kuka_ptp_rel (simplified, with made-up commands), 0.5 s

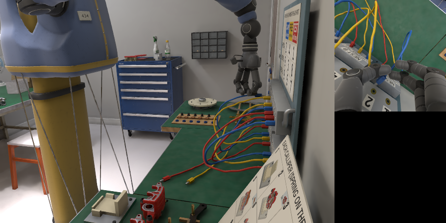R joints 103 1 -125 75 -66 18 33, 866 63 223, 2 -11 -99, -65 75 -10, 0, tips 0 -9 159, 15 19 158, -15 7 161. Torso joints 850. Base. Camera 1048 -1068 499, -42 86 -29, 90 43 -5

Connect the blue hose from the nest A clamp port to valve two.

PTP_REL {A1 0.94, A2 -0.21, A3 -1.22, A4 0.94, A5 1.82, A6 -1.80, A7 -5.52}
GRIP(0.0)
